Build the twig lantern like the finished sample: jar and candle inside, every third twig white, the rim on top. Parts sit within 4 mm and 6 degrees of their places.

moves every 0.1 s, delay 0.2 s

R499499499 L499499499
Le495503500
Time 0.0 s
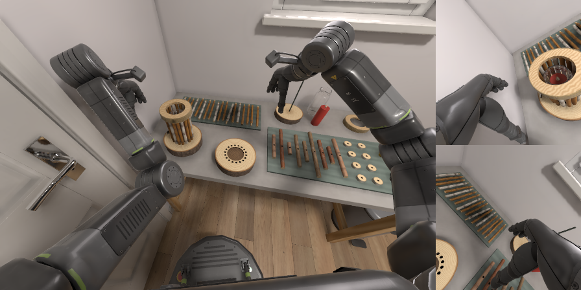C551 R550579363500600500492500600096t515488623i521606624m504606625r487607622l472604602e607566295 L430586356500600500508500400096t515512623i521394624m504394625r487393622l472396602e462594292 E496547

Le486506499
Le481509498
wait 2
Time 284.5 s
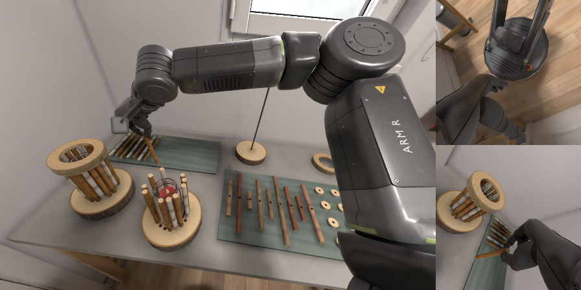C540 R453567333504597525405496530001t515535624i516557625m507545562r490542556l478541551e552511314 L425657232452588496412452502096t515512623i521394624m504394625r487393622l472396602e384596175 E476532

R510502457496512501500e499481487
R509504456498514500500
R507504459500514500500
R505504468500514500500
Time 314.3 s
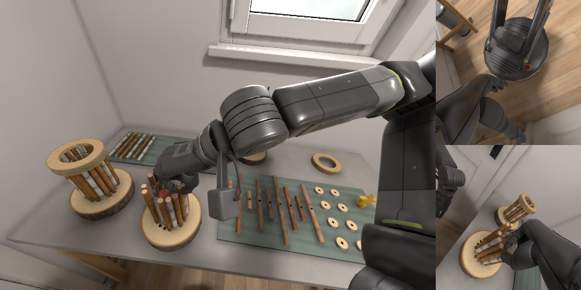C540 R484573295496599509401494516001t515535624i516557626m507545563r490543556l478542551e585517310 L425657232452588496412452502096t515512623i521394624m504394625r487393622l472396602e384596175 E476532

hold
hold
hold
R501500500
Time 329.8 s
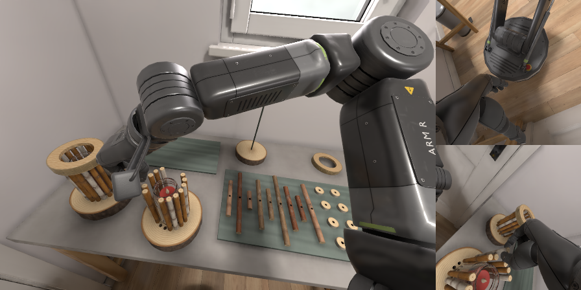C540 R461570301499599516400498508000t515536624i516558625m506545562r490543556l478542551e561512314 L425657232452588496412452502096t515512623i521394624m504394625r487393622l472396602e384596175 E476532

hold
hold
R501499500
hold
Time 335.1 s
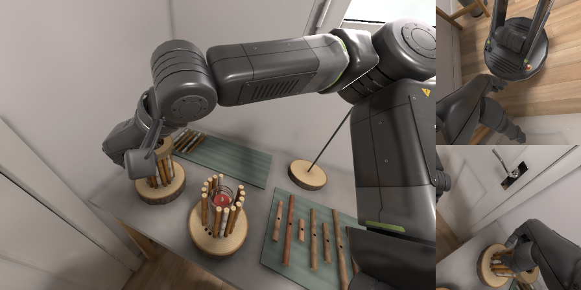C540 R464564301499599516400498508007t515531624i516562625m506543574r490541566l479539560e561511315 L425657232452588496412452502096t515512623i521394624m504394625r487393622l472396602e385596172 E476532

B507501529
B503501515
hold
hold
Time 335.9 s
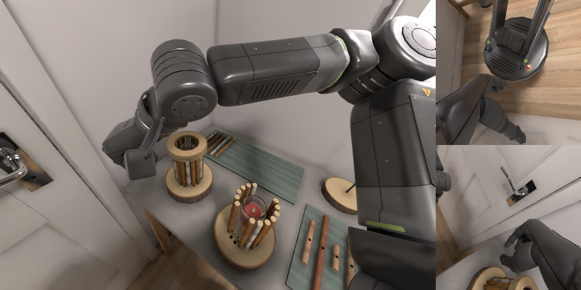C540 R464564301499599516400498508007t515531624i516562625m506543574r490541566l479539560e564511313 L425657232452588496412452502096t515512623i521394624m504394625r487393622l472396602e384596175 E476532

R528499541496511501500
R532500547496511501500e533515499
R533499550497511501500
R532499550497510501500
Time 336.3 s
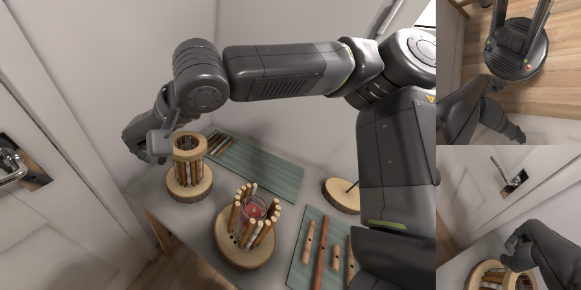C540 R471564313500599513402497519006t515532624i516562625m506543574r490541566l479539560e575516314 L425657232452588496412452502096t515512623i521394624m504394625r487393622l472396602e384596175 E476532

R532499550497510500500
R532499550497511500500
R532499551497511500500e518510496
R533499550497511500500
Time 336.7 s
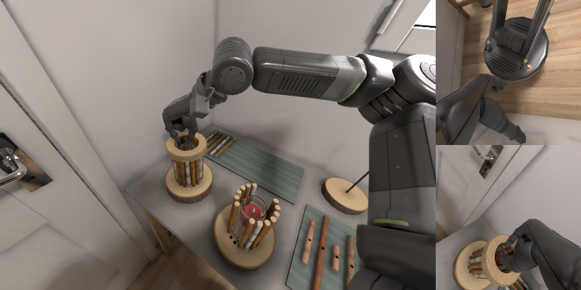C540 R484564333500600508406498533006t515532624i516562625m506543574r490541566l479539560e585523313 L425657232452588496412452502096t515512623i521394624m504394625r487393622l472396602e384596175 E476532

R533499551497511501500
R532501549497511501500
R529508544497510500500
R524516537498508500500e503510502
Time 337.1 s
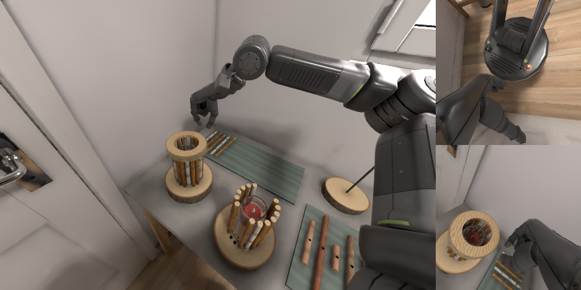C540 R495564351500600503411499545006t515532624i516562625m506543574r490541566l479539560e589526312 L425657232452588496412452502096t515512623i521394624m504394625r487393622l472396602e384596175 E476532

R518524528499505500500e503510502
R512528519e503511502
R508531511e502512503
R505533507e502513503
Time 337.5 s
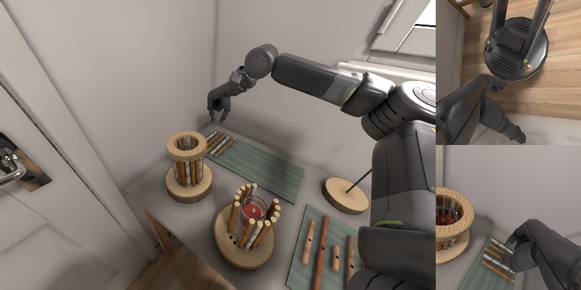C540 R505570366500600500416500555006t515532624i516562625m506543574r490541566l479539560e591531313 L425657232452588496412452502096t515512623i521394624m504394625r487393622l472396602e384596175 E476532

R504534505e503513502
R504535505e503513501
R504534505
R504534505
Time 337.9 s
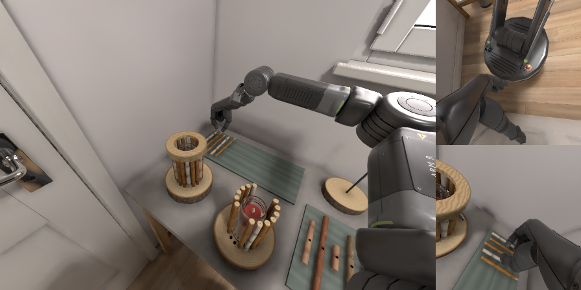C540 R507586371500600500417500555006t515532624i516562625m506543574r490541566l479539560e592537314 L425657232452588496412452502096t515512623i521394624m504394625r487393622l472396602e384596175 E476532

R504535505
R504534505
R503532504
R503528503e497509503
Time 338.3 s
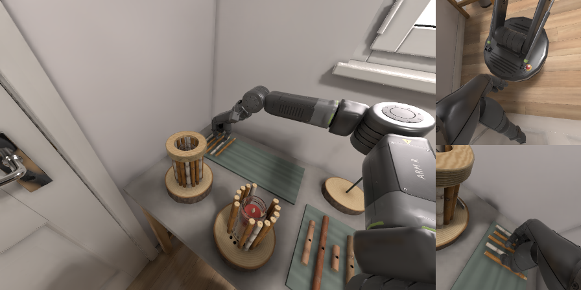C540 R509600373500600500417500555006t515532624i516562625m506543574r490541566l479539560e592543315 L425657232452588496412452502096t515512623i521394624m504394625r487393622l472396602e384596175 E476532

R502517502
hold
hold
R500498499
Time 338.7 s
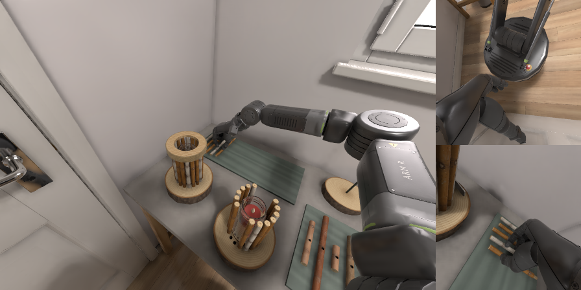C540 R510610375500600500417500555006t515532624i516562625m506543574r490541566l479539560e591545316 L425657232452588496412452502096t515512623i521394624m504394625r487393622l472396602e384596175 E476532

hold
hold
hold
R499498499
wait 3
R499506496
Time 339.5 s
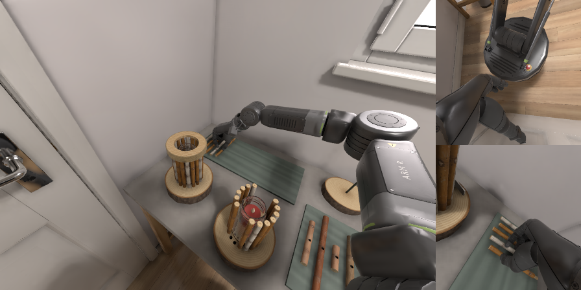C540 R509610375500600500417500555006t515532624i516562625m506543574r490541566l479539560e591546316 L425657232452588496412452502096t515512623i521394624m504394625r487393622l472396602e384596175 E476532

R498513494
R499515493
R500510495
R501505496
hold
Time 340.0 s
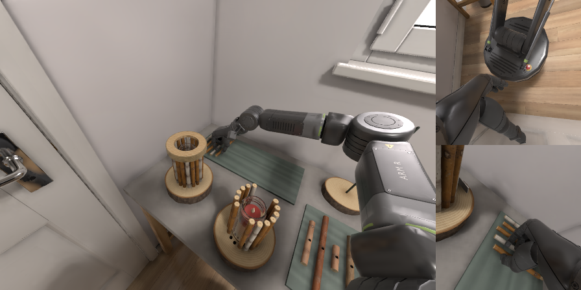C540 R509615373500600500417500555006t515532624i516562625m506543574r490541566l479539560e591547316 L425657232452588496412452502096t515512623i521394624m504394625r487393622l472396602e384596175 E476532

hold
Rt500502500i500498500
R500499500t500505500i500496500
Ri500496500
Rt500505500i500495500
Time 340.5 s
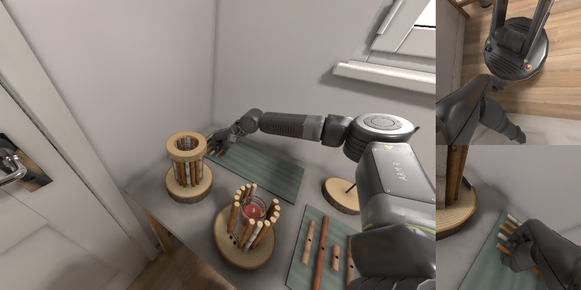C540 R509616372500600500417500555005t515532624i516562625m506543574r490541566l479539560e591547316 L425657232452588496412452502096t515512623i521394624m504394625r487393622l472396602e384596175 E476532

R501499499t500501500i500499500
Rt500503499i500497499m500500499r500500499l500500499
R500500499m500500497r500500497l500500498
R496500494t501505499i501495499l500500497
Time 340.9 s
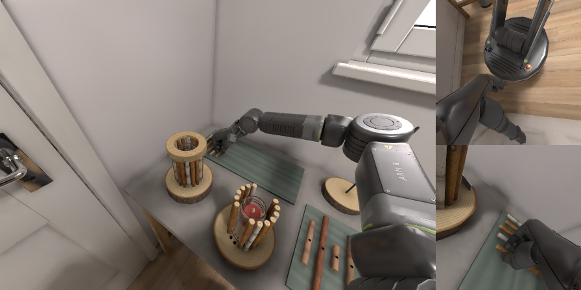C540 R509616373500600500417500555000t515536625i516559626m506543574r490541566l479539560e591548316 L425657232452588496412452502096t515512623i521394624m504394625r487393622l472396602e384596175 E476532

R493499488m500500497r500500497
R490499484m500500498l500501498
R490500484
R490500485e497494501
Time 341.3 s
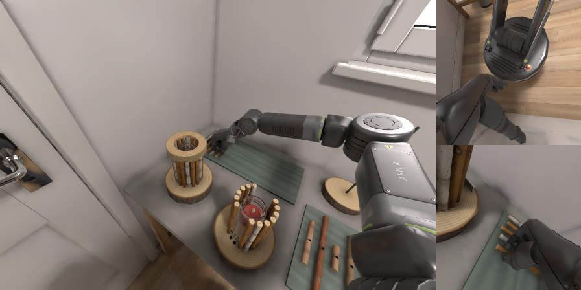C540 R507616370500600500417500555000t515536625i516558626m506544571r490541563l479539557e591547316 L425657232452588496412452502096t515512623i521394624m504394625r487393622l472396602e384596175 E476532

R491500485
R493500488
R496500492t500504499i500497499r500500499
Rt500501500i500499500r500500499
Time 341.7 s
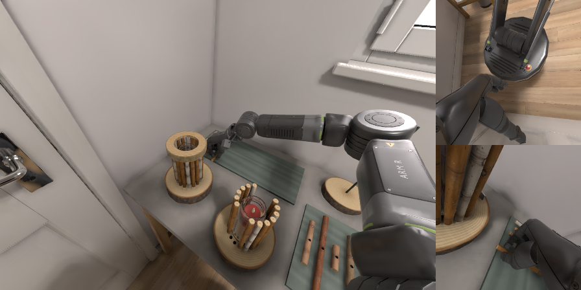C540 R504616364500600500417500555000t515536625i516558626m506544570r490541562l479540556e590545317 L425657232452588496412452502096t515512623i521394624m504394625r487393622l472396602e384596175 E476532

Rt500499500i500501500r500500501
Rt500498500i500501500r500500501
Rt501498500i500502500
R500499500t501497500i500502500
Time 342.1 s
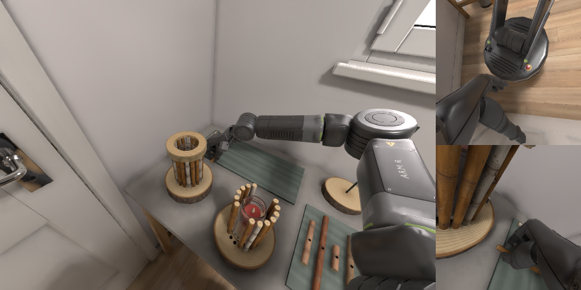C540 R503616363500600500417500555001t514535625i516559626m506544570r490541562l479540556e590545317 L425657232452588496412452502096t515512623i521394624m504394625r487393622l472396602e384596175 E476532

Rt501496500i500505500
Rt500496500i500503500m500500501
Rt500498500m500500502r500500502l500500502
Ri499499500l500499503
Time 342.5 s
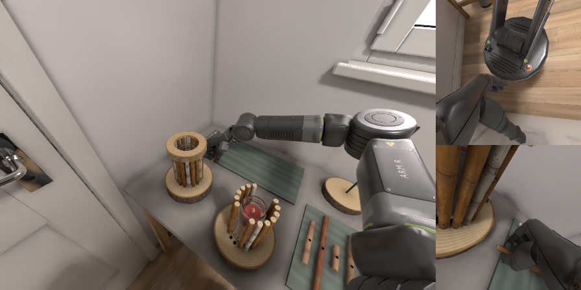C540 R503616363500600500417500555006t515532625i516562626m506544570r490541563l479540556e590545316 L425657232452588496412452502096t515512623i521394624m504394625r487393622l472396602e384596175 E476532

R500499498m500500502
R497498494m500500502r500500502
R494498491m500500502l500500501
R495501492i500500499
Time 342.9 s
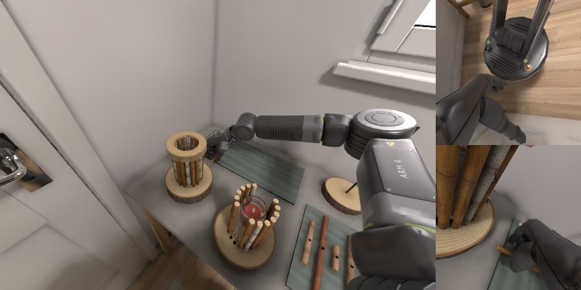C540 R503616362500600500417500555008t515531625i515563626m507544572r490540564l478539559e590545316 L425657232452588496412452502096t515512623i521394624m504394625r487393622l472396602e384596175 E476532

R498504496t500501499
R500504499
hold
R500500499
